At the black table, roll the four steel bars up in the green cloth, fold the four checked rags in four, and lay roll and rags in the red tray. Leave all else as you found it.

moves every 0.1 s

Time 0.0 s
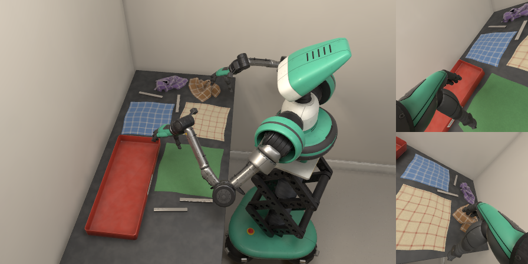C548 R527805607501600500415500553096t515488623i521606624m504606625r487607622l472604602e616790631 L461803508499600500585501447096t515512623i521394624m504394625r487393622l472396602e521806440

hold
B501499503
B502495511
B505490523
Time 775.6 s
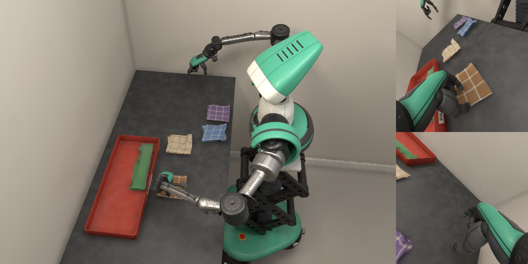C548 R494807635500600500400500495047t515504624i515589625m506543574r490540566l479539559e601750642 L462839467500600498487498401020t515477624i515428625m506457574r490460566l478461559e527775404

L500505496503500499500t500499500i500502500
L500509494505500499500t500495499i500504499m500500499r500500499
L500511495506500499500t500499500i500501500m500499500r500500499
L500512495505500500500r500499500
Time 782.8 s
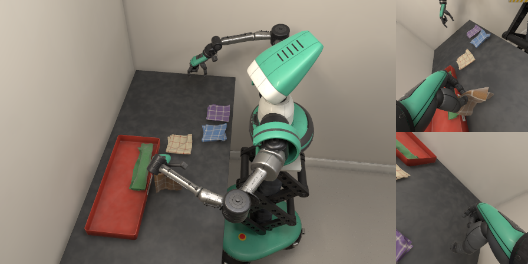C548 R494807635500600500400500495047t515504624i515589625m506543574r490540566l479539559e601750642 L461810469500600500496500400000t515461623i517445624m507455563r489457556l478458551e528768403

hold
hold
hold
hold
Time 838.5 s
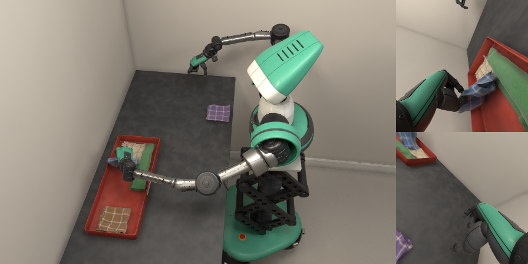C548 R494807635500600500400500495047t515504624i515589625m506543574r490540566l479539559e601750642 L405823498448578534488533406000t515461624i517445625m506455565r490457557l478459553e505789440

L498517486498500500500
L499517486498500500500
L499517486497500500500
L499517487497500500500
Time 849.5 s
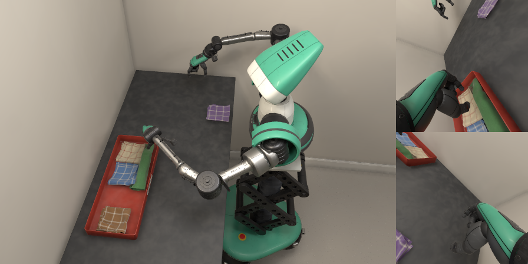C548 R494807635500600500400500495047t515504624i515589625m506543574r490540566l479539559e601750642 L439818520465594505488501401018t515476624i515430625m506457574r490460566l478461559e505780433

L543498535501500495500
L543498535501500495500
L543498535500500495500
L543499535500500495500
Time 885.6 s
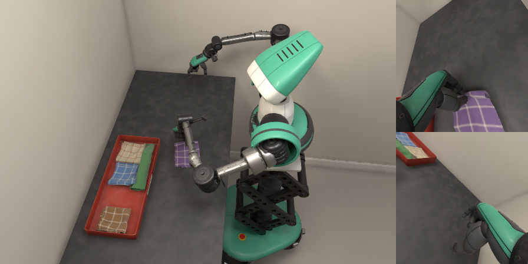C548 R494807635500600500400500495047t515504624i515589625m506543574r490540566l479539559e601750642 L479839538509596474531473409000t515460624i516445625m507455563r490457556l478458551e503789447

L501504504501508500500
L501505506501511500500
L502507508502512500500
L502506508502512500500
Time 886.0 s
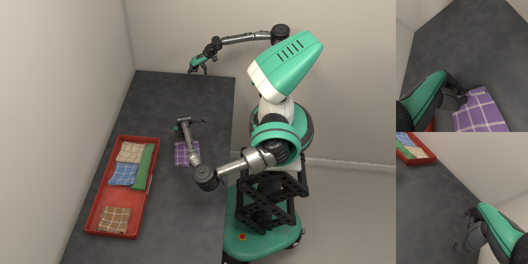C548 R494807635500600500400500495047t515504624i515589625m506543574r490540566l479539559e601750642 L480841540505597475518474405000t515460624i516445625m507455563r490457556l478458551e503789448

L502505506502510501500
L501503504501507501500t501487495
hold
hold
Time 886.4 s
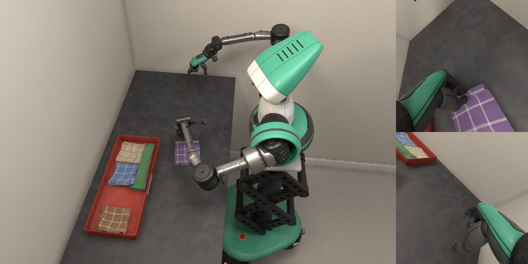C548 R494807635500600500400500495047t515504624i515589625m506543574r490540566l479539559e601750642 L480843542502597476509476403000t515460624i516445625m507455563r490457556l478458551e503790450

hold
L500500500501500500500t502484494i503515494
Lt503479491i504520491m500500501l500500501
L501500501502501500500t502485494i503515494m500500502r500501502
L501500501502501500500t500497498i500504498m500501507r500501504l501501503
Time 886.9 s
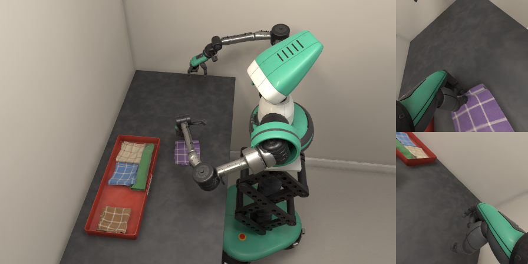C548 R494807635500600500400500495047t515504624i515589625m506543574r490540566l479539559e601750642 L480843542502597477508477403000t515460624i517445625m507455564r490457557l478458552e503790450

L500500501503501500500t500505501i499496501m500501509r500502505l501502504
L500500501503501500500t499506501i498495501m500500506l501502506
L500500501504501500500t499510501i498491501m500499503
L500500501503502500500t500504500i500497500m500500502r500500502l500500504
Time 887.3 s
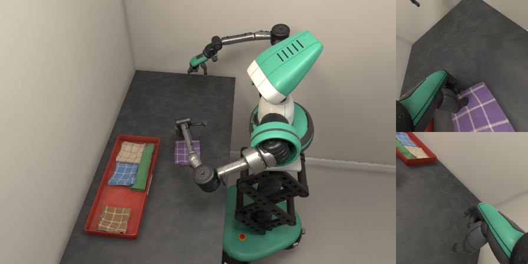C548 R494807635500600500400500495047t515504624i515589625m506543574r490540566l479539559e601750642 L480843543501598481507481402004t515467625i515440626m507456572r490459562l479461558e504791448

L500500501503502500500t500505500i499495500r500500502l500500502
L500499501504502500500t500501500i500498500r500500502
L501499501504502500500t500504500i499495500r500500502
L501498501504502500500t500502500i500498500r500500502
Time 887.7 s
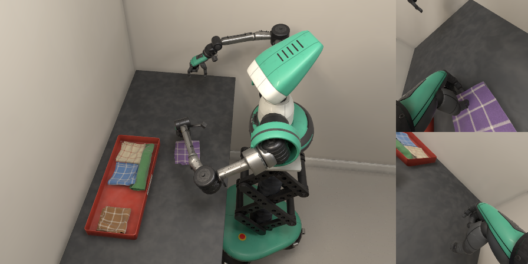C548 R494807635500600500400500495047t515504624i515589625m506543574r490540566l479539559e601750642 L480843544501599486504486401010t515471624i515436625m507456574r490459564l478461560e504792447

L500499502504502500500t500504500i500496500
L500499501504502500500t500502500i500498500
L500497501504502500500t500504500i500496500
L501495501503502500500t501502500i500498500
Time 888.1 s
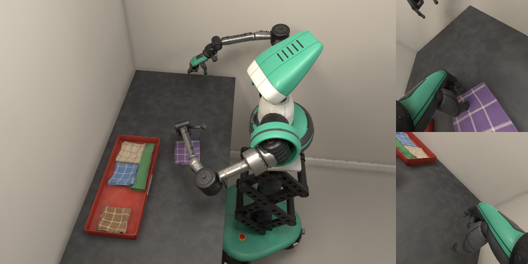C548 R494807635500600500400500495047t515504624i515589625m506543574r490540566l479539559e601750642 L480842544500600491501491400015t515474624i515432625m507456574r490459566l478461560e505793445

L501493501503502500500t501503500i500497500
L501491501502502500500t500502500
L500492501
L500494500501501500500t500501500
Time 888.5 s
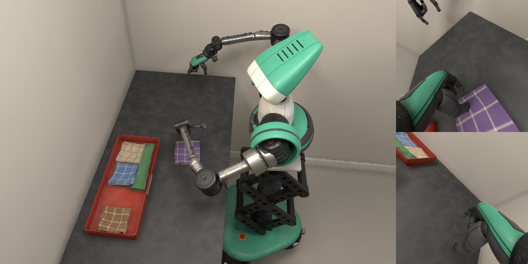C548 R494807635500600500400500495047t515504624i515589625m506543574r490540566l479539559e601750642 L480839545500600494499494400019t515477624i515429625m507456574r490459566l478461560e505793445

L500497500
hold
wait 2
L500501498t500501500i500499500
L500503496501500500500t500503500i500497500
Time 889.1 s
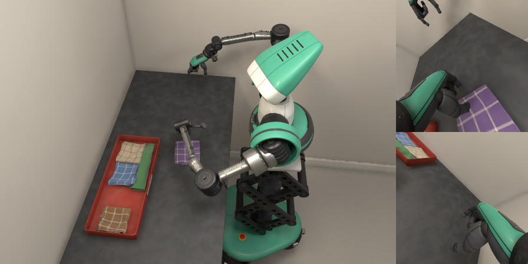C548 R494807635500600500400500495047t515504624i515589625m506543574r490540566l479539559e601750642 L480838545500600495498495400020t515477624i515429625m507456574r490459566l478461560e505793444

L500506494503501500500
L500508492504501500500
L500509493503501500500t500502500i500499500
L500509495502501500500
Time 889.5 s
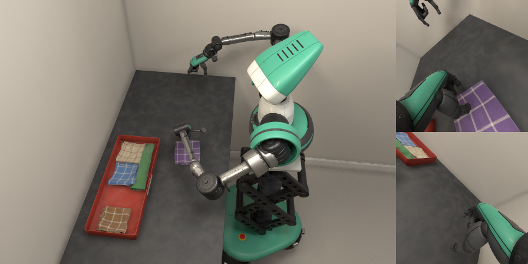C548 R494807635500600500400500495047t515504624i515589625m506543574r490540566l479539559e601750642 L480841542500600499497499400024t515480624i515426625m507456574r490459566l478461560e507795441

L501510498
L500510499
L500508500
L500505500
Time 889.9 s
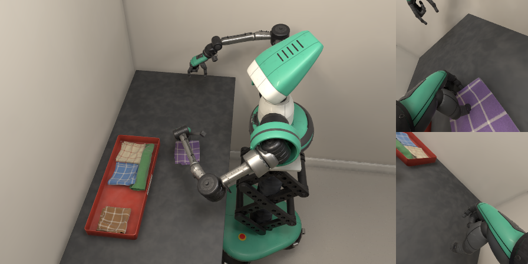C548 R494807635500600500400500495047t515504624i515589625m506543574r490540566l479539559e601750642 L480845542500600500496500400025t515481624i515426625m507456574r490459566l478461560e508796440

L501503500
hold
hold
hold
Lt501497500i500503500
